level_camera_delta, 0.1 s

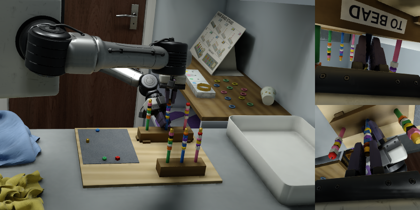R 119 649 1591, 1 100 0, -100 1 -9, 11. L 113 754 1600, 44 59 -68, 84 0 55, 10. Base. Camera 831, 4 39 92, 99 -11 0

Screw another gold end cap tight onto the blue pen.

R500501500501559500496 L500500500500500500495 B500500500
